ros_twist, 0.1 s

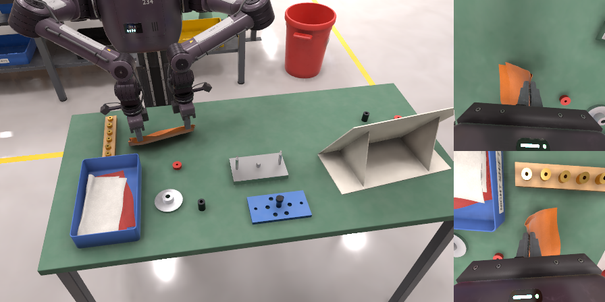R 435 -52 940, 0 0 -100, -99 -17 0, 2. L 397 122 940, 0 0 -100, 98 17 0, 2. Base. Camera 1455 132 1872, -69 9 -72, 14 99 -1

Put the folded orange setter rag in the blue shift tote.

right_twist: {linear: {x: -0.026, y: 0.004, z: 0.118}, angular: {x: 0.00, y: 0.00, z: 0.00}}
right_gripper: {position: 0.000}
left_twist: {linear: {x: -0.019, y: 0.009, z: 0.121}, angular: {x: 0.00, y: 0.00, z: 0.00}}
left_gripper: {position: 0.002}
cmd_vel: {linear: {x: 0.000, y: 0.000}, angular: {z: 0.00}}
